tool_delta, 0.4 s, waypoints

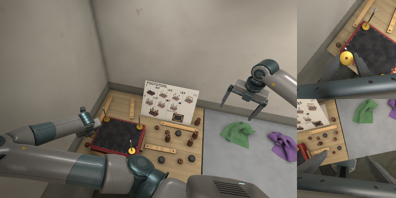R 450 661 488, 0 100 0, 82 0 -57, 128. L -318 902 486, -17 95 28, 85 0 52, 47. Base. Camera 1176, 2 76 64, 100 -3 0

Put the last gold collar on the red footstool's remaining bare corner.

R500500500500500500500 L531500512500500500490 B500500500
